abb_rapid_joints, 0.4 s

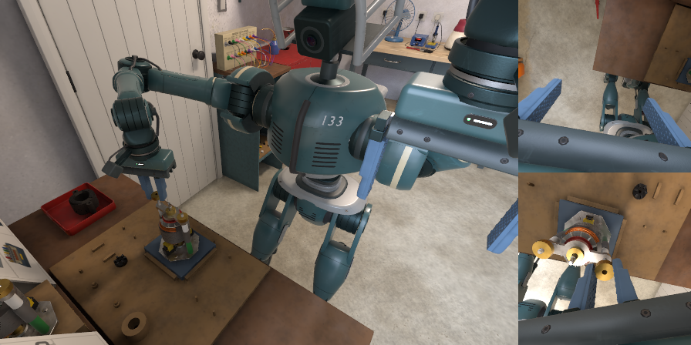R joints 111 62 -100 121 -77 93 -148, 378 -247 196, 0 0 -100, 44 -90 0, 23. L joints 156 43 -123 89 -45 109 -140, 380 258 448, 0 0 -100, 0 -100 0, 110. Torso joints 377. Base. Camera 635 229 640, -65 -45 -61, -58 82 1
T_ROB_R: MoveAbsJ [110.7,61.7,-99.6,120.9,-77.3,92.5,-147.8], vmax, fine, tool0;
T_ROB_R: g_MoveTo 22.7;
T_ROB_L: MoveAbsJ [156.3,42.6,-122.6,88.9,-45.2,108.5,-140.1], vmax, fine, tool0;
T_ROB_L: g_MoveTo 110.0;
Set_torso [377.1];
Set_base [0.0,0.0,0.0];

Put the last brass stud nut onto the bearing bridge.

T_ROB_R: MoveAbsJ [108.3,62.1,-100.6,121.8,-79.9,90.3,-147.5], vmax, fine, tool0;
T_ROB_R: g_MoveTo 13.0;
Set_base [0.1,0.1,0.0];
